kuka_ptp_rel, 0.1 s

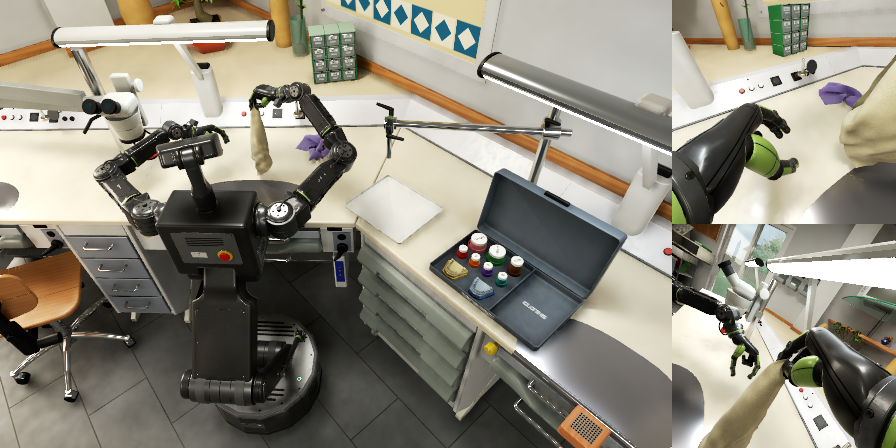R joints 99 37 -69 77 127 -53 -24, 555 -36 328, 10 58 -81, 37 73 57, 0, tips 13 59 117, 23 52 124, 4 42 118, -10 43 56, -22 42 51. L joints 87 52 -79 92 94 -45 37, 584 144 139, -1 -58 -82, -98 18 -12, 41, tips 15 -19 125, 24 -74 125, 6 -75 126, -10 -40 66, -22 -39 59. Torso joints 357. Base. Camera -938 -536 1235, 69 10 -71, 8 -99 -6

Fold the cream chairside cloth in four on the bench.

R: PTP_REL {A1 -0.57, A2 -1.38, A3 1.49, A4 -3.69, A5 2.57, A6 -4.76, A7 -4.20}
L: PTP_REL {A1 -0.63, A2 0.09, A3 0.47, A4 0.19, A5 1.25, A6 0.36, A7 0.31}
L: GRIP(41.0)
